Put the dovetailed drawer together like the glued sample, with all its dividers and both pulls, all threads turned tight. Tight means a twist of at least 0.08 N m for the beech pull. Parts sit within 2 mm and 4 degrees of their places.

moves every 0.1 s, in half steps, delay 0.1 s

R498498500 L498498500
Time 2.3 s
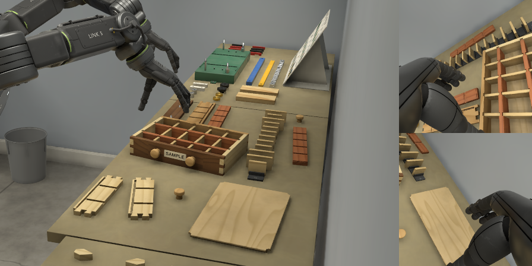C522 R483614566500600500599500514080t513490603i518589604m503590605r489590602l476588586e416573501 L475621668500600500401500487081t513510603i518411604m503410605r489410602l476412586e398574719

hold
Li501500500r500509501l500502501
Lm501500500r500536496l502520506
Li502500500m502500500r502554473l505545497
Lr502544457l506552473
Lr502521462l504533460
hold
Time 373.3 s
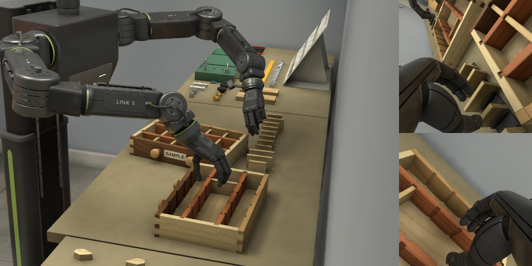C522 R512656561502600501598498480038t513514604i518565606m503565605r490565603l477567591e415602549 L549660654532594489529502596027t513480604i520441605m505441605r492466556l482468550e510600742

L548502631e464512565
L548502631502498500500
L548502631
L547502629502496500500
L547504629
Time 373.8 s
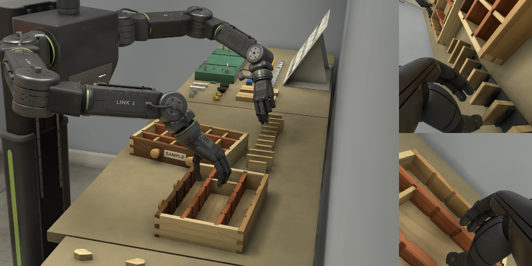C522 R512656561502600501598498480038t513514604i518565606m503565605r490565603l477567591e415602549 L559660681533594490527501596027t513480604i520441605m505441605r492466556l482468550e502603757

L547504629
L545504627502498498500
L543508623
L537514605502496498500
L530522585e504500498
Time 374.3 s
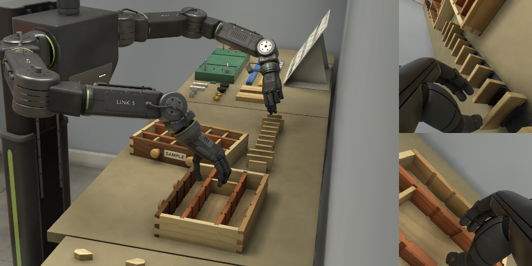C522 R512656562502600501598498480038t513514604i518565606m503565605r490565603l477567591e415602549 L569662707533594491525501597027t513480604i520441605m505441605r492466556l482468550e497605763

L520524555e506502492
L511522532
L502514514
hold
hold
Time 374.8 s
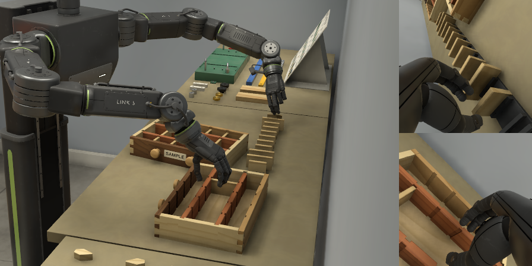C522 R512656561502600501598498480038t513514604i518565606m503565605r490565603l477567591e415602549 L572666716533594491524500597027t513480604i520441605m505441605r492466556l482468550e497605763

hold
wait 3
L496498496
L496498494
hold
hold
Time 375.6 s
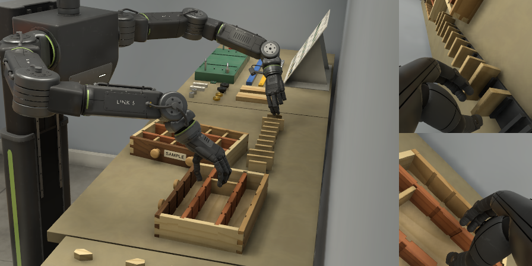C522 R512656562502600501598498480038t513514604i518565606m503565605r490565603l477567591e415602549 L572667716534594492524500597027t513480604i520441605m505441605r492466556l482468550e497606763

hold
L496520500t500499500i500502500m500501500
R496498498 L496538500t500495500i500505500m500505500
R486496496 L496538500i500505500
R474494495 Lt500496500i500506500m500505500
R456488491500502500500 L496506500500500500500t500496500i500506500m500505500
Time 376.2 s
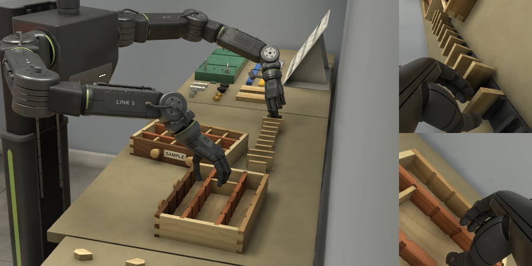C522 R512656561502600501598498480038t513514604i518565606m503565605r490565603l477567591e415602549 L572671716533594492524500597020t513477604i520445606m505445605r492466556l482468550e498607762

R442486490 L496500500t500496500i500506500m500505500
R442484490 Lt500496500i500506500m500505500
R452488491500502502500 Lt500496500i500506500m500505500
R470492495 L498496498t500496500i500506500m500505500
L498490500t500499500i500503499m500505500
